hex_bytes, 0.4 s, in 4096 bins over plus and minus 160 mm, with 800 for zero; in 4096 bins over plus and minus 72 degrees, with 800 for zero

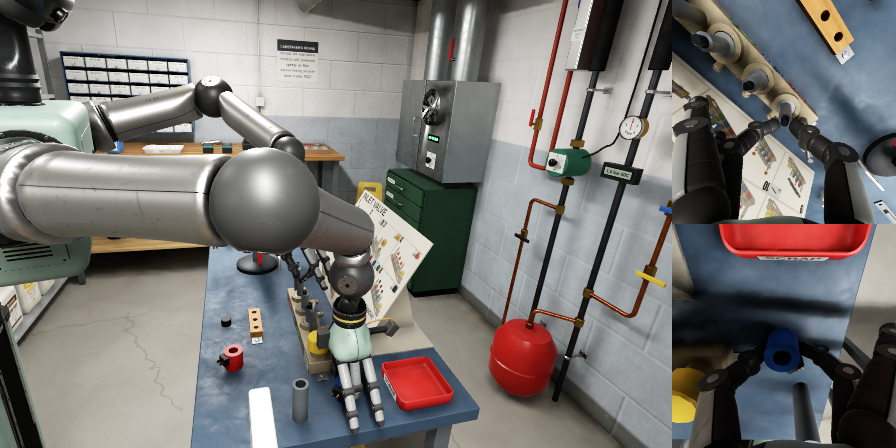R 42 536 574, 1 100 0, 35 0 -94, 31, tips 0 -27 144, 23 101 131, 0 22 145, -23 100 131. L -69 461 872, 3 100 -3, -84 4 54, 10, tips 0 15 144, 23 -88 141, 0 -12 146, -23 -79 145. Base. Camera 564, 2 35 94, 100 -5 0

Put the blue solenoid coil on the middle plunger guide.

7FF80680D800800800E1D8008A97C88007BF8388007197A08007CF82670892851D8017FB7AAA228008B880E80076E78780074881180072176B800800800
